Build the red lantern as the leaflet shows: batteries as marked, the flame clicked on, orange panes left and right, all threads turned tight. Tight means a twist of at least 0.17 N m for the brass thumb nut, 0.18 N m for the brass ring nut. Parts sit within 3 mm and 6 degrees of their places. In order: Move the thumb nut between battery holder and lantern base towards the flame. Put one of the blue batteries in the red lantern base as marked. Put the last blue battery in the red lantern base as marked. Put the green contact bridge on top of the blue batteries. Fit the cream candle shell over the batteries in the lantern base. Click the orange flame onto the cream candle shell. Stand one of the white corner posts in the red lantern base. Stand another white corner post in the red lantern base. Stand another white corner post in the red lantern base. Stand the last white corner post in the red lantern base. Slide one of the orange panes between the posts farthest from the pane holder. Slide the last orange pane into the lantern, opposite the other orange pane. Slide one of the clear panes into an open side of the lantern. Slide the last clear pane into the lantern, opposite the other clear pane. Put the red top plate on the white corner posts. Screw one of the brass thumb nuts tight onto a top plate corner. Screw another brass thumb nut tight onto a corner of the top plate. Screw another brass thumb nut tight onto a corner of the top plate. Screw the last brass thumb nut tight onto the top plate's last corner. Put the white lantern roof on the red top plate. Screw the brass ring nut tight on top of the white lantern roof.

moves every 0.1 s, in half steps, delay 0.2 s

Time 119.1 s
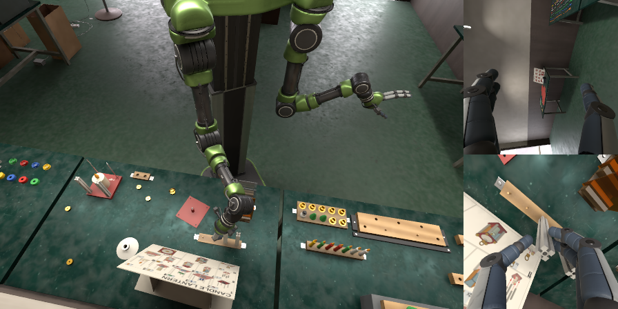C554 R500759335499600500582501558023t500479645i512520646m488520646e481705424 L702689466598514487486599502126t500575645i512426647m488426647e577708484

Rt500505500i500496500m500496500
Rt500502500i500496500m500499500
Ri500499500
R498500501t500504498i500498499m500497499
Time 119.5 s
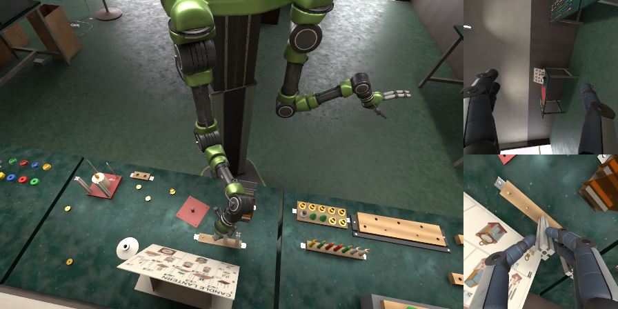C554 R500759335499600500582501558014t500484646i512516646m488516647e481705424 L702689466598514487486599502126t500575645i512426647m488426647e577708484

Rt500508497i500496498m500494498
Rt500507497m500495498
R498496501t500506498
R498482501
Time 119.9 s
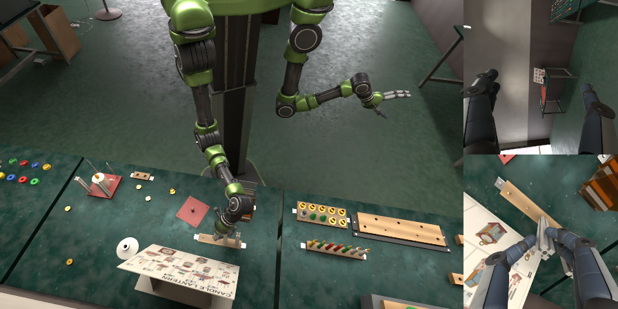C554 R500759335499600500582501558013t500486645i512515646m488516647e481705424 L702689466598514487486599502126t500575645i512426647m488426647e577708484

R498468501
R498456501m500495499
R499450502
R499448502
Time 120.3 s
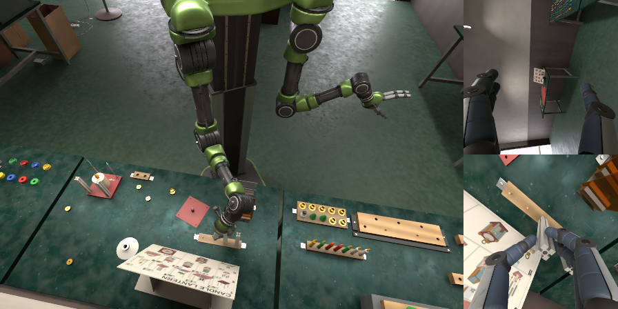C554 R500756335499600500582501558012t500486645i512515646m488516646e481705424 L702689466598514487486599502126t500575645i512426647m488426647e577708484

R498446501
R488448507500502500500
R471450515501506498500
R439456532501514498500
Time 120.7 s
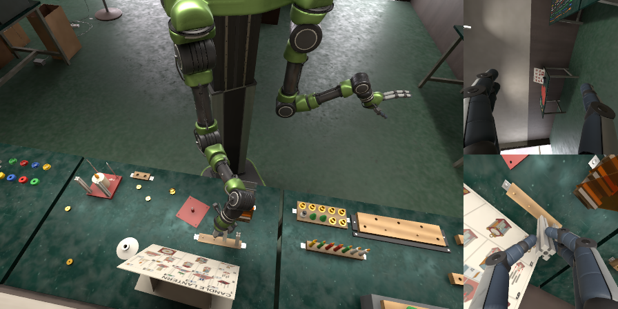C554 R500748335499600500582501558012t500486645i512515646m488516647e481705424 L702689466598514487486599502126t500575645i512426647m488426647e577708484

R405462550500522500500
R375466566500530500500
R358470576500534500500
R350470582502540501500t500506498i500495499m500493498
